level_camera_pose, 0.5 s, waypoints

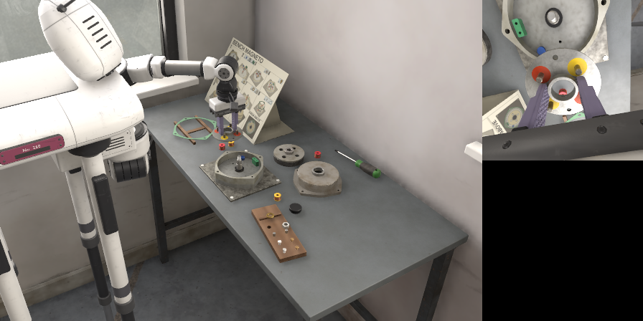R -49 928 1512, 0 100 1, -87 0 -49, 40. Base. Camera 1065, 0 57 82, 100 0 0
R488732628500600501413500451040 B500500500

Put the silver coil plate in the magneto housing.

R497738608500600501414501448030
